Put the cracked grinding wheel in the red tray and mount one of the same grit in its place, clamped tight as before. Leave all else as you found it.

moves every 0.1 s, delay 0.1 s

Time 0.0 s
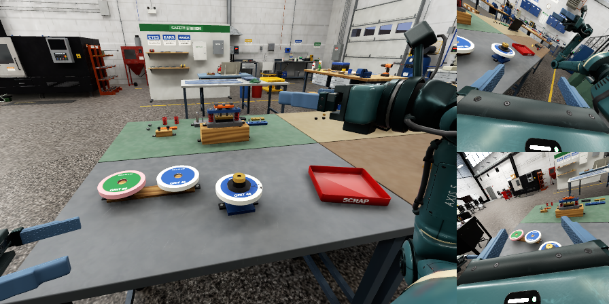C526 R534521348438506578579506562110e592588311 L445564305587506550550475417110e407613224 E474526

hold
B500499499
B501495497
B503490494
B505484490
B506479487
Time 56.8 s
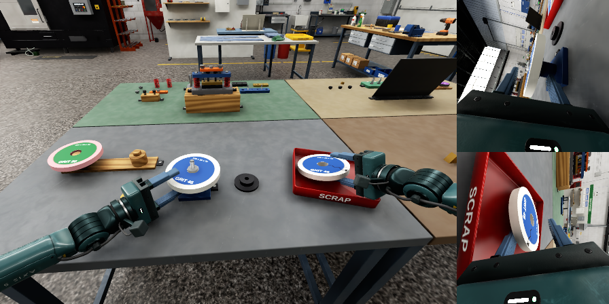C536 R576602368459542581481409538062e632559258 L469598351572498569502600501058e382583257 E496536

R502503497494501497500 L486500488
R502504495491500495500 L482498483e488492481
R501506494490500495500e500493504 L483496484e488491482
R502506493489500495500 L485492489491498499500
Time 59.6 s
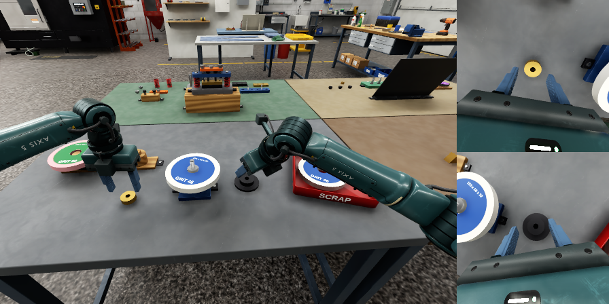C536 R513602363467581548582500557061e594576300 L432605349500600500600500500058e391551286 E496536

hold
hold
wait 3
R500501500
L500501501
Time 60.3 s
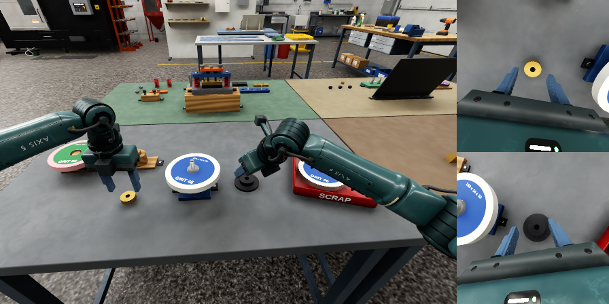C536 R513602363467581549583500556061e594576300 L432605349500600500600500500058e391551286 E496536

hold
hold
hold
R500507505 L500508500
R500514509 L500516501
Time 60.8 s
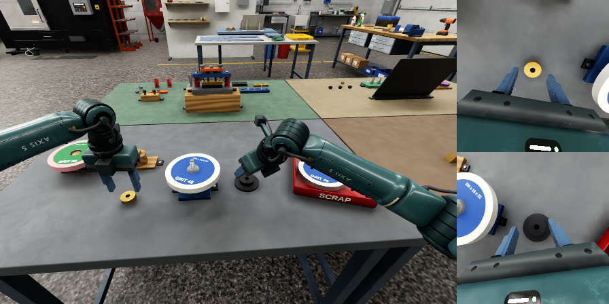C536 R513602363467581549583500556061e594576300 L432605349500600500600500500058e391552286 E496536

R500518507 L500518501
R500518503 L500515500
R501514501 L500513500
R501510500 L500510500
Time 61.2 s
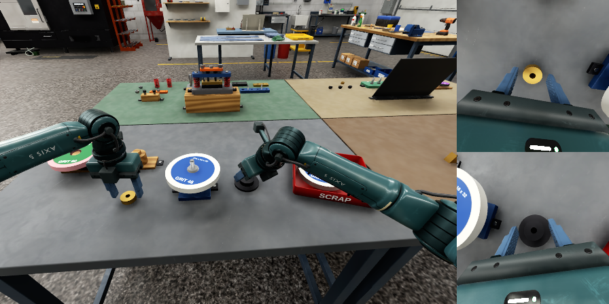C536 R513610366467581549583500556061e593579299 L432612350500600500600500500058e391555286 E496536

R500506500
R500502500
L500500500
hold
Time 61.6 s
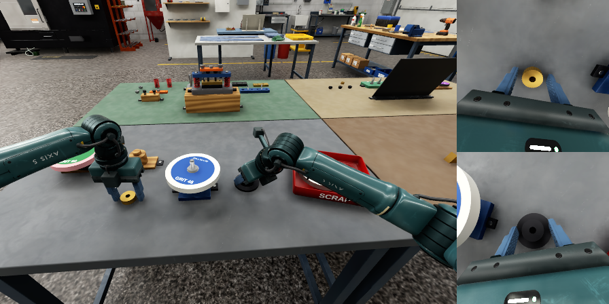C536 R513612366467581549583500556061e593579298 L432614350500600500600500500058e391556286 E496536

R500500500500500500460 L500500500500500500460
R500500500500500500460 L500500500500500500460
R500500500500500500460 L500500500500500500460
R500500500500500500460 L500500500500500500460
R500500500500500500460 L500500500500500500460
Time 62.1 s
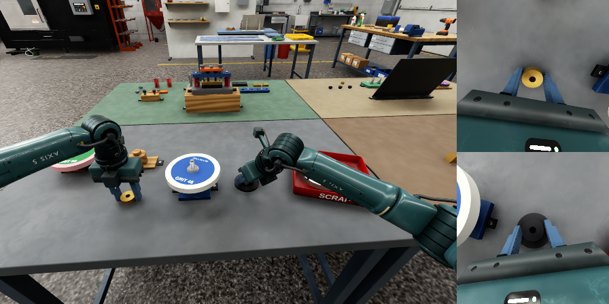C536 R513612366467581549583500556043e593580298 L432614350500600500600500500040e391556286 E496536

R500500500500500500490
R500498500500500500490
R500488500500500500490
R499474500
R495458500
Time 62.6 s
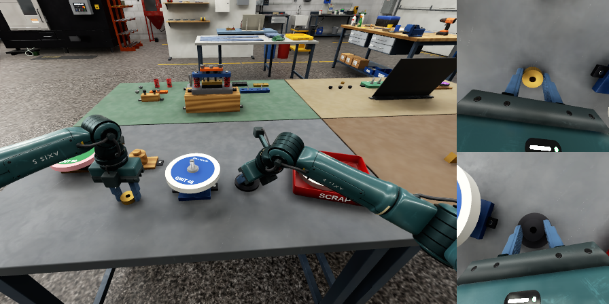C536 R513611366467581548583500556043e593579299 L432614349500600500600500500039e391556286 E496536

R489448498500499501500
R477446496500498501500
R466451495500497500500
R455462493500496500500
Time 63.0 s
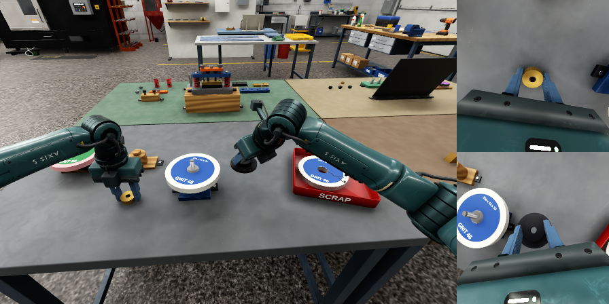C536 R508591365466581548582500558043e589571305 L432614350500600500600500500039e391556286 E496536

R447474491501496500500
R444487491501496500500
R447496491500496500500
R461505493500497501500
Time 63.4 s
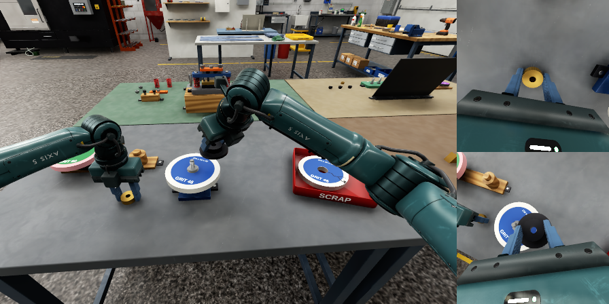C536 R486579362464581546578500562043e571564312 L432614349500600500600500500039e391556286 E496536

R478509496
R491508499500499500500
R497503499500499500500
hold
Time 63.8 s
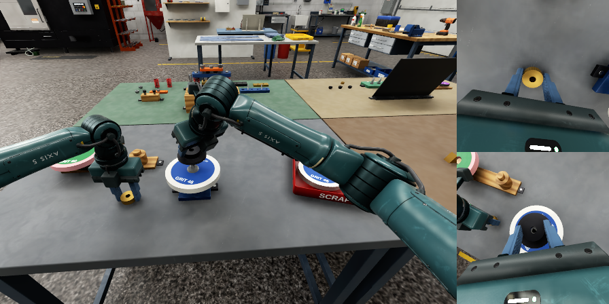C536 R474582360462581545576500565043e562564313 L432614349500600500600500500039e391556286 E496536

hold
hold
hold
R500507499
R500515499
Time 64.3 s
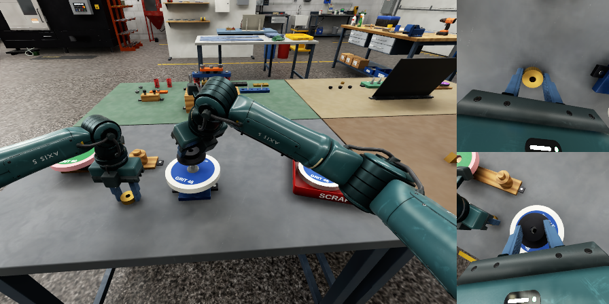C536 R474582360462581545576500565043e562564313 L432614349500600500600500500039e391556286 E496536

R501519499
R500517499
R500515499
R500512500
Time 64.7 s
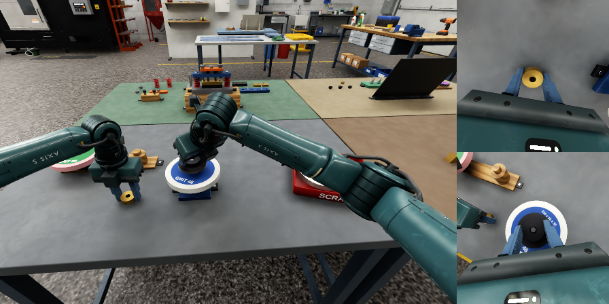C536 R474590359462581545576500565043e563568312 L432614349500600500600500500039e391556286 E496536

R501507500
hold
hold
R500501500500500500519
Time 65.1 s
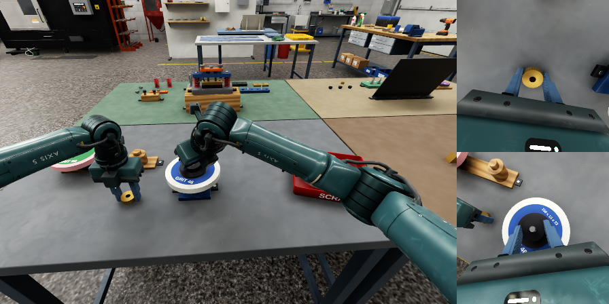C536 R474593359462581545576500565043e564570311 L432614350500600500600500500039e391556286 E496536

hold
hold
hold
R500499500 L500498500
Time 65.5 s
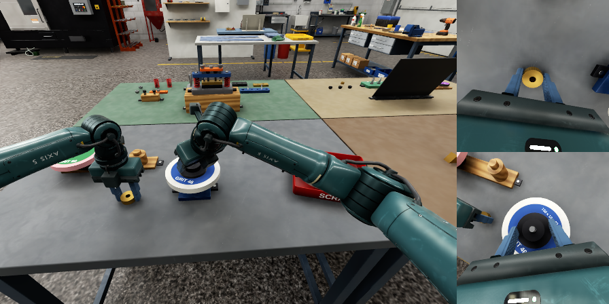C536 R474593359462581545576500565062e564570311 L432614350500600500600500500039e391556286 E496536

R500490500 L500488500
R501480499 L502474501500498500500
R507476495 L507458502500491500500
R515477490 L515447504500482500500
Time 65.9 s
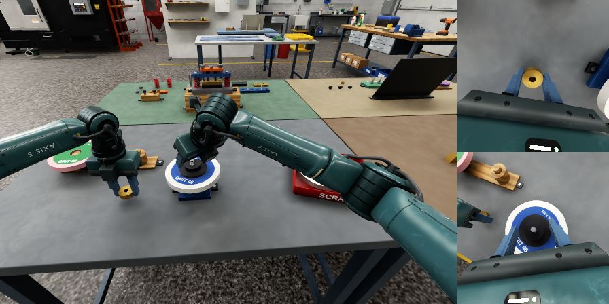C536 R476586358462581545576500565062e564567312 L433604350500600500600500506039e392552287 E496536

R529478483501500501500 L527449507499467500500
R542479476 L537456510499454500500
R549483473501500501500 L543468510500448501500
R551487472501500501500 L544478510500445501500
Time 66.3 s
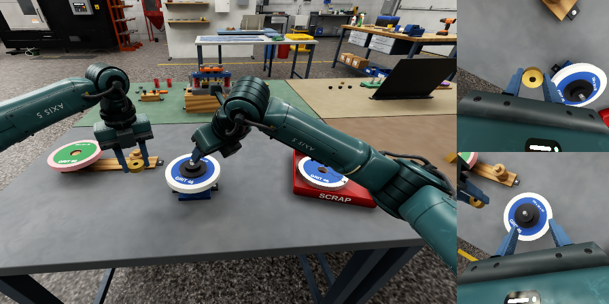C536 R492577349461579546576500565062e580566310 L448585353500600500578500563039e402544295 E496536

R551490472501500501500 L544486510500444500500
R548492473501500501500 L544491510500444500500
R538494478 L545496510500444500500
R526496485500500501500 L542501509500448500500
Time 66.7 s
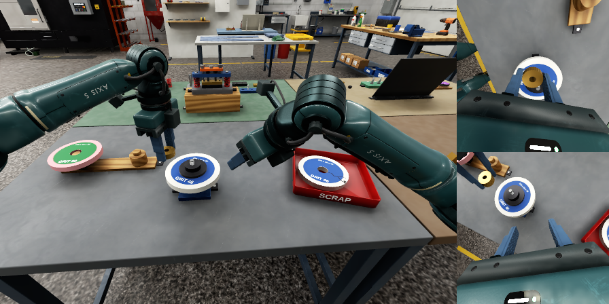C536 R510574339459578548576500565062e596566302 L465581357500600499515501599039e414542301 E496536

R513498493 L530507506501461500500
L519511504501475500500
L508509502500487500500
hold
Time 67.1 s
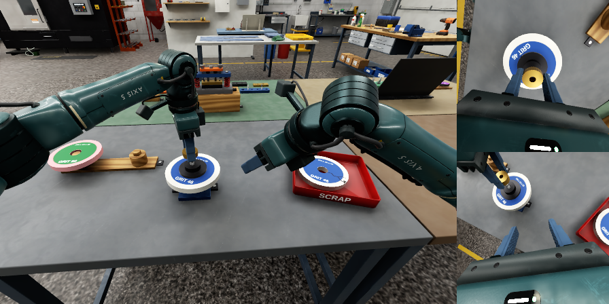C536 R515573336459577548576500565062e603566298 L477584360500600500464500593039e426542305 E496536

hold
hold
hold
L501504499
L501509499501499500500
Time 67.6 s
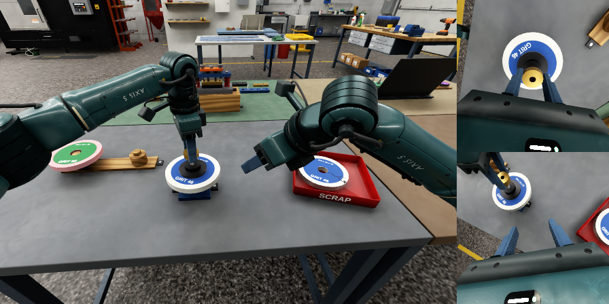C536 R515573336459578548576500565062e603566298 L477585360500600500463500593039e426543305 E496536

L500510499
L499507500500502501500
L499506500500516501500
L499506500500532500500
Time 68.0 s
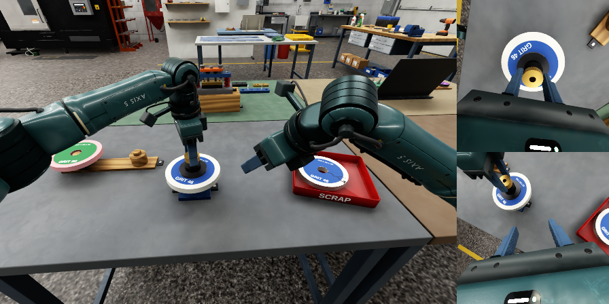C536 R515573337459577548576500565062e603566298 L477587360499600502471498596039e425544305 E496536

L499506500499547500500
L500506500499556501500
L500506500499560501500
L501501499499560500500
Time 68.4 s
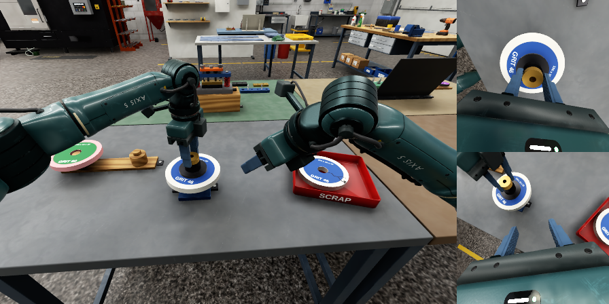C536 R515573336459578548576500565062e603566298 L477588360499600501536499593039e425544305 E496536

L501501498499561500500
L500501498499561500500
L500501498499561501500
L500501498499560501500
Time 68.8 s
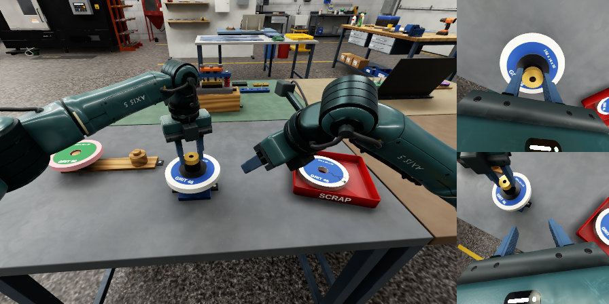C536 R515573336459578548576500565062e603566298 L477588360500600501595500530039e425543305 E496536

L500501497499560501500
L499501497500561501500
L499501497500561501500
L499501498500560501500
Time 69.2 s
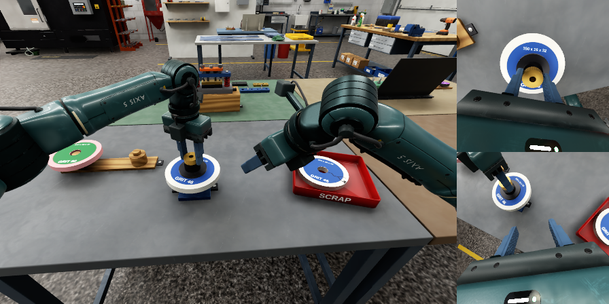C536 R515573336459578548576500565062e603566298 L477588360501600502583500444039e425543305 E496536

L498501498500560502500
L498501498500560502500
L498501498500561502500
L498501499500560501500
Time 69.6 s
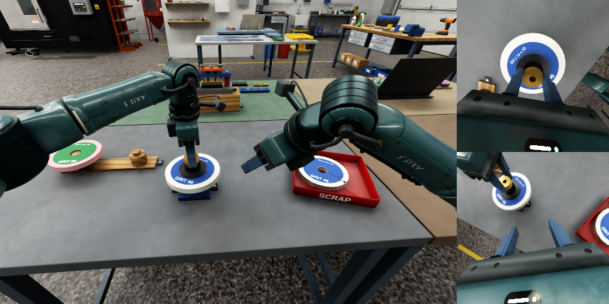C536 R515573336459578548576500565062e603566298 L477588360500600501508501400039e425543305 E496536

L498500499500560501500
L498500499500561501500
L498499499500561501500
L498498500500560501500
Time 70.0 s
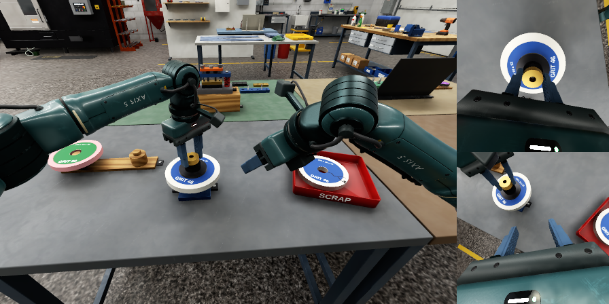C536 R515573336459578548576500565062e603566298 L477588359500600501427501432039e425542305 E496536

L498498500500560501500
L499497500500558501500
L499497500500551501500
L499497500500541501500
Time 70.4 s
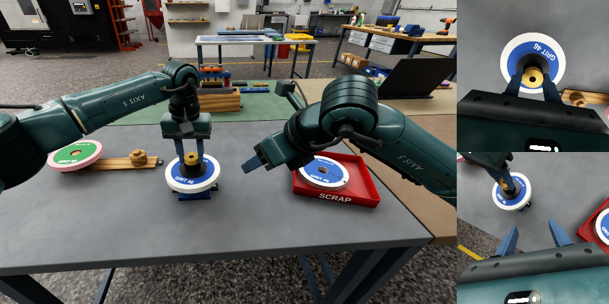C536 R515573336459578548576500565062e603566298 L477588359500600501401500512039e425542305 E496536

L500497500500524501500
L500497500
hold
L500497500501500500500
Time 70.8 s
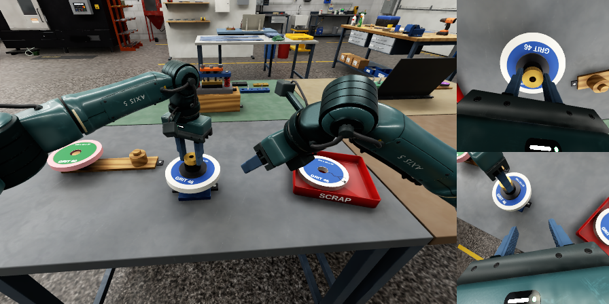C536 R515573336459578548576500565062e603566298 L477588359500600500408500540039e425542305 E496536

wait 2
L500498500500484500510
L500498500500466500508
L500500500500453500500
L500501500500445500500
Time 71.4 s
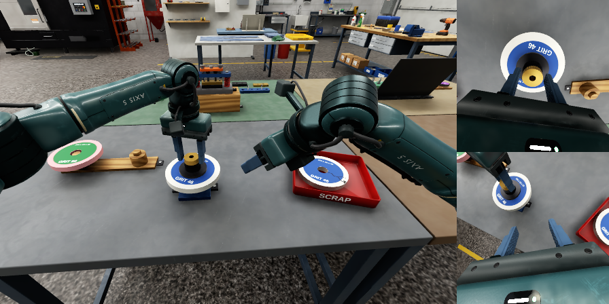C536 R515573336459578548576500565062e603566298 L477588360500600501401500517047e425542305 E496536

L500501500500442500500
L500501499500440500500
L500501499500441500500
L500501500500441500500
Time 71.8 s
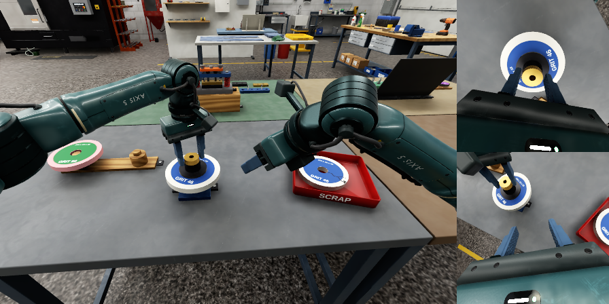C536 R515573336459578548576500565062e603566298 L477588359500600501423500437047e425542305 E496536

L500500500500440500500
L500500500500440500500
L500500500500440500500
L500501500500441500500
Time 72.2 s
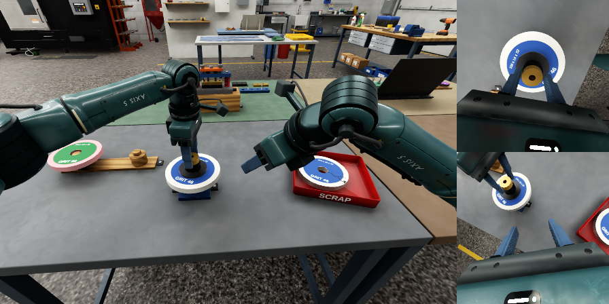C536 R515573336459578548576500565062e603566298 L477588359499600501501501400047e425542305 E496536

L500500500500440500500
L500500500501440500500
L500500500501440500500
L500500500500441500500
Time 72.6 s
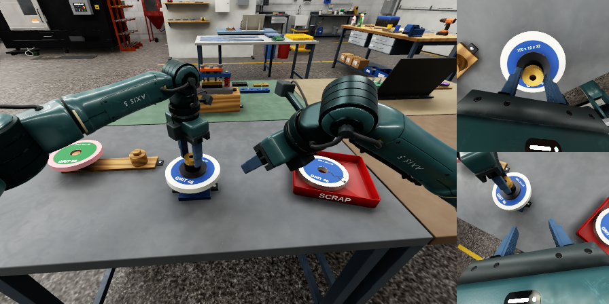C536 R515573336459578548576500565062e603566298 L477588359499600501578501438047e425542305 E496536

L500500500500441500500
L500500500500440500500
L500500500500440500500
L500501500500441500500
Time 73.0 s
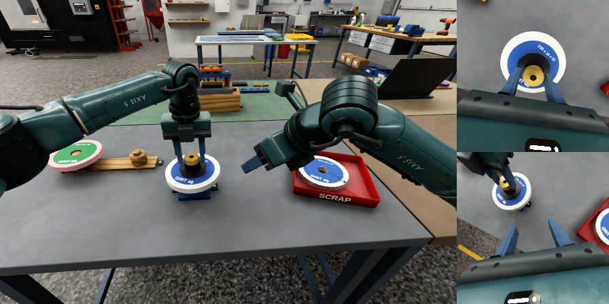C536 R515573336459578548576500565062e603566298 L477588359499600501597501522047e425543305 E496536

L500501500500441500500
L500500500501440500500
L500500500501440500500
L500500500500442500500
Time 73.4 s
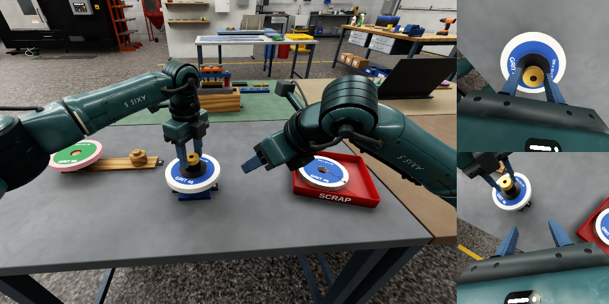C536 R515573336459578548576500565062e603566298 L477588359499600501544499590047e425543305 E496536

L500501500500450499500
L500501500500460499500
L499500500500477500500
L500499500500492500500
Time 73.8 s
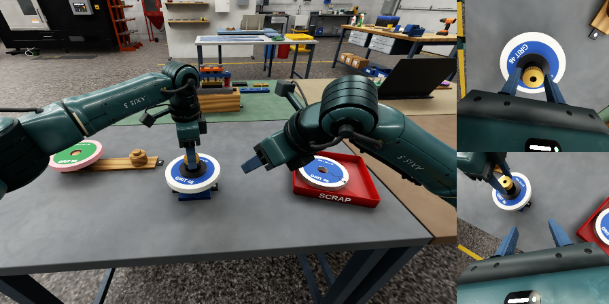C536 R515573336459578548576500565062e603566298 L477589360500600501471499596047e425544305 E496536

hold
hold
L500500500500516500460
L500501500500534500460
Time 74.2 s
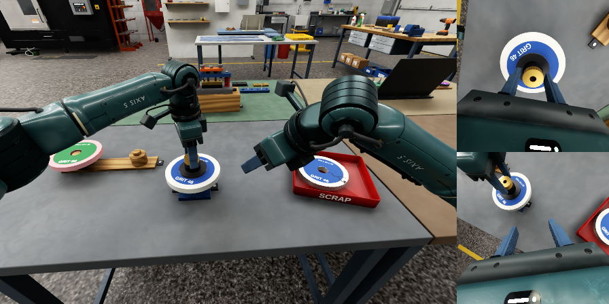C536 R515573336459578548576500565062e603566298 L477588360500600501464499593047e425543305 E496536

L500501500500547501460
L500500499499555501461
L500500499499559500500
L500500499499560500500
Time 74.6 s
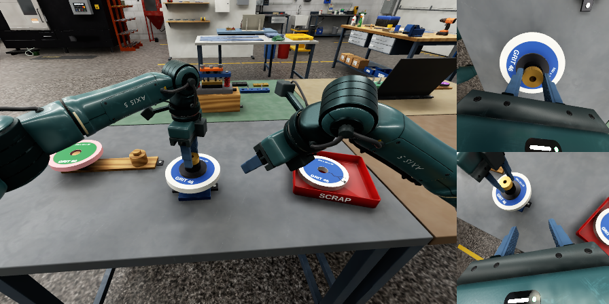C536 R515573336459578548576500565062e603566298 L477588360500600501538499593039e425543305 E496536

L500500498500561501500
L500500498500560501500
L500500498499559501500
L500500498499560501500
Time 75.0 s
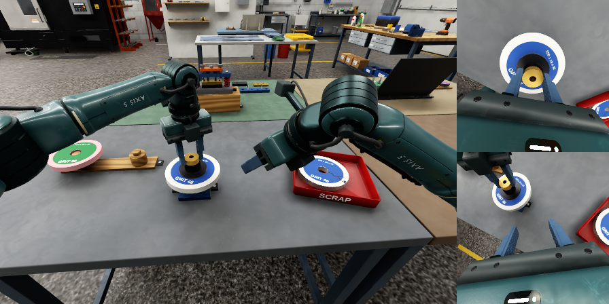C536 R515573336459578548576500565062e603566298 L477588360500600502596500528039e425543305 E496536

L500500498499560501500
L499500498500560501500
L499500498500560501500
L499500498500560501500
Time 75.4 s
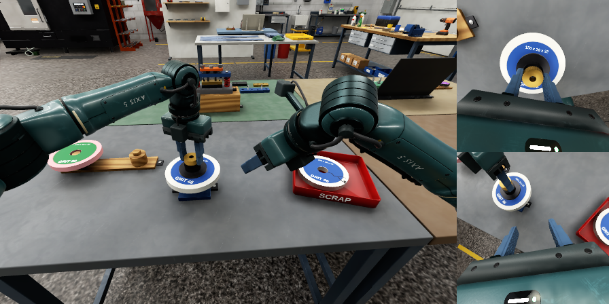C536 R515573336459578548576500565062e603566298 L477588360500600501588500452039e425543305 E496536

L499500498500560501500
L499500498500560501500
L499500499500560501500
L499500499500560501500
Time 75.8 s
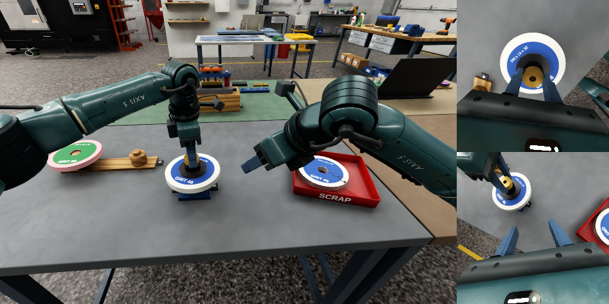C536 R515573336459578548576500565062e603566298 L477589360501600501517501401039e425542305 E496536

L499500499501560501500
L499500499501559501500
L499500499500560501500
L499500499500560500500
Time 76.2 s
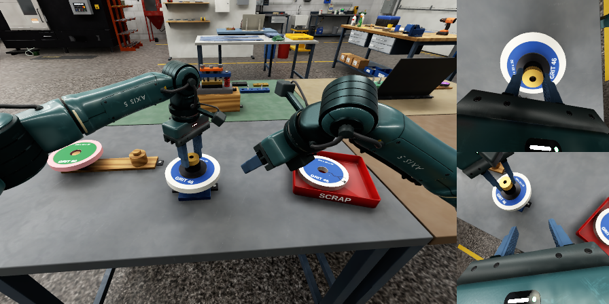C536 R515573336459578548576500565062e603566298 L477589360500600501434501425039e425542305 E496536

L499500499500560500500
L499500499500558501500
L499500500500551501500
L499500500500541501500
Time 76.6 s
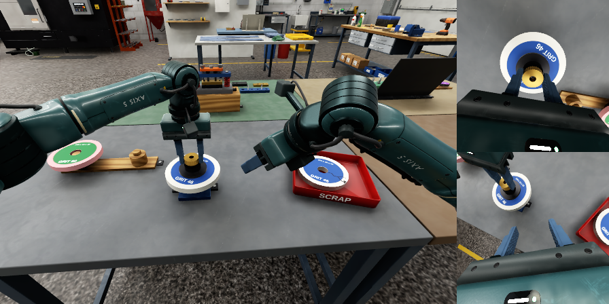C536 R515573336459578548576500565062e603566298 L477589359500600501400500504039e425542305 E496536

L499500500500524501500
hold
hold
hold
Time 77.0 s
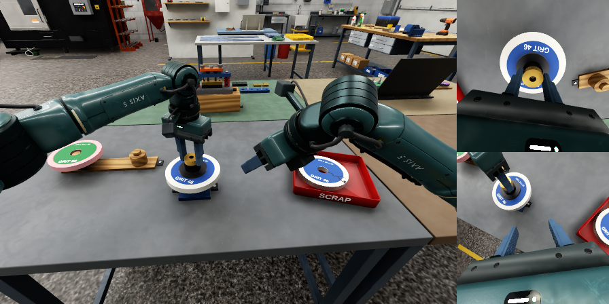C536 R515573336459578548576500565062e603566298 L477589360500600501409500542039e425542305 E496536

L500500499500484501510
L500500499500466500508
L500500500500453500500
L500500501500445500500
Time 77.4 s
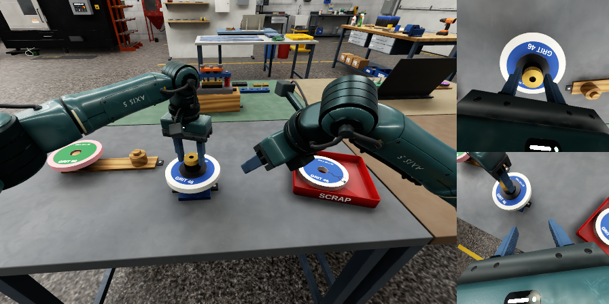C536 R515573336459578548576500565062e603566298 L477589359500600501402500519048e425542305 E496536

L500500500500441500500
L500500500500440500500
L500500500500440500500
L500500500500440500500
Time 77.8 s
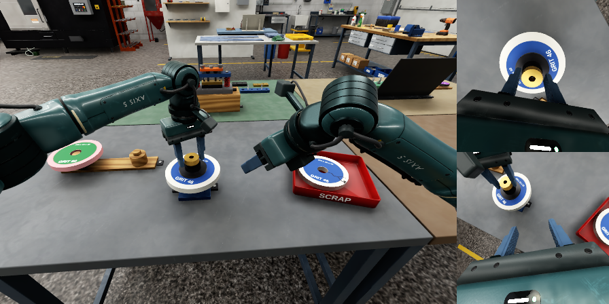C536 R515573336459578548576500565062e603566298 L477589359500600501422500438047e425542305 E496536

L500500500500441500500
L500500500500441500500
L500500500500440500500
L500500500501440500500
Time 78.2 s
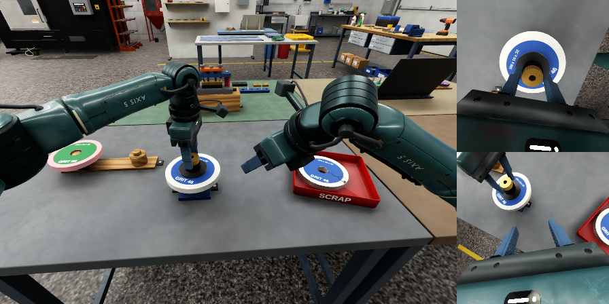C536 R515573336459578548576500565062e603566298 L477589359499600501500501400047e425542305 E496536

L500500500501440500500
L500500500500441500500
L500500500500440499500
L501500500500440499500
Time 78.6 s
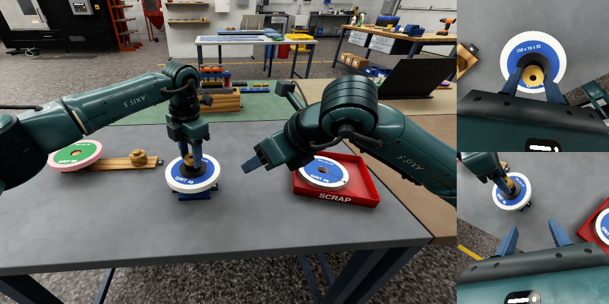C536 R515573336459578548576500565062e603566298 L477589360499600501578501437047e425542305 E496536

L500500500500441500500
L500500500500441500500
L500500500500441500500
L500500500500440500500
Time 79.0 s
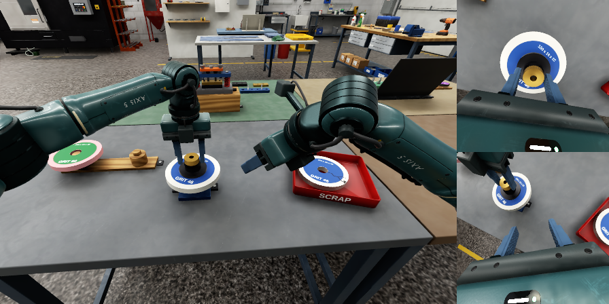C536 R515573336459578548576500565062e603566298 L477589359500600501598500522047e425543305 E496536

L500500500500440500500
L500500500500441500500
L500500500500441500500
L500500500500442500500
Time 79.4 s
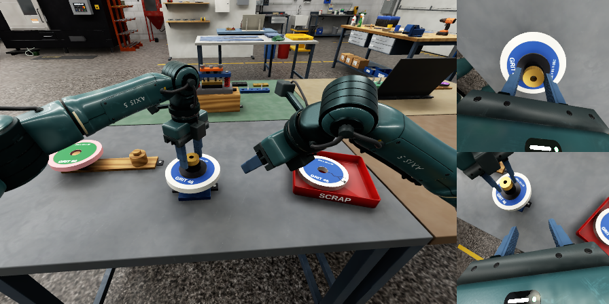C536 R515573336459578548576500565062e603566298 L477589359500600501544499590047e425543305 E496536

L500500500500448500500
L500500500500459500500
L500500500500477500500
L500500500500492500500
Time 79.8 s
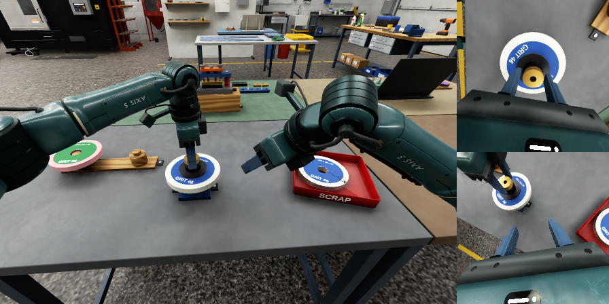C536 R515573336459578548576500565062e603566298 L477589360500600501470499595047e425543305 E496536

hold
hold
L500500500500517500460
L500501500500534500460
